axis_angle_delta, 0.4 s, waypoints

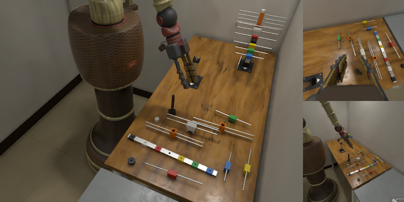R 529 47 206, 49 3 -87, 15 -99 5, 48. Base. Camera 1010 -637 851, -53 51 -68, 69 72 0

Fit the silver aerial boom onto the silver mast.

position: 9.5 -13.1 -0.3; rotation: -0.26 0.97 0.01 13.3
base: 0.0 0.0 0.0
